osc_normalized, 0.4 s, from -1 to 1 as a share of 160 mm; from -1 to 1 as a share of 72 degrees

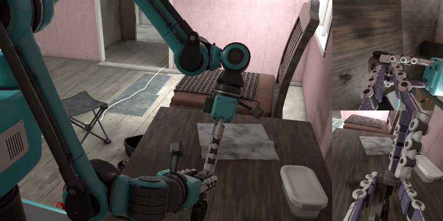R 608 98 632, 18 88 -44, 98 -20 1, 40. L 624 114 670, -9 -45 -89, 17 -89 43, 16. Camera 724 -502 1117, -29 85 -45, 95 32 0

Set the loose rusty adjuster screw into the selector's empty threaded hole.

[0.000, 0.000, 0.000, 0.000, 0.000, 0.000, 0.47, 0.005, 0.001, -0.005, 0.058, 0.296, 0.593, 0.72]
